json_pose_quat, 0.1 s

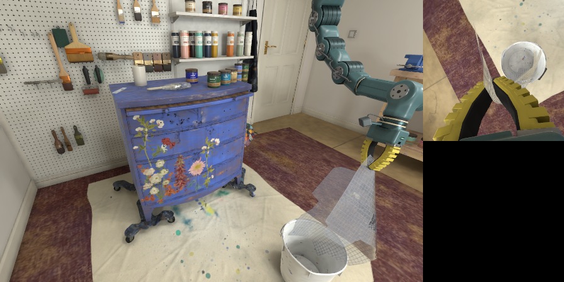R 314 484 759, 32 7 -94, -25 -95 -16, 0. Base. Camera 1001 659 1119, -45 -76 -47, -86 51 1
{"arm": {"position": [0.314, 0.484, 0.759], "rotation": [0.058, -0.976, 0.139, -0.157], "gripper": 0.000}, "base": [0.000, 0.000, 0.000]}

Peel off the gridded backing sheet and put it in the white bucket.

{"arm": {"position": [0.309, 0.479, 0.728], "rotation": [0.060, -0.976, 0.139, -0.157]}}
